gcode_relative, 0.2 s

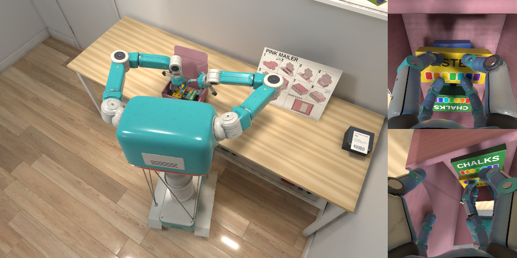R 441 -62 117, 40 49 -77, -23 87 43, 94, tips 0 -53 123, 54 0 123, 0 54 123, -47 0 124. L 438 57 53, 1 0 -100, 85 53 1, 39, tips 0 26 124, 26 0 123, 0 -26 123, -27 0 123. Base. Camera -608 -283 1322, 52 13 -84, 17 -98 -5

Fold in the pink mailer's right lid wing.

T1 G91 G1 X6.5 Y-0.6 Z-1.1 A0.0 B0.0 C0.0 S93.9
T1 M100 (ring) -2.9 0.0 -0.9
T2 G91 G1 X0.0 Y0.0 Z0.0 A0.0 B0.0 C0.0 S40.2
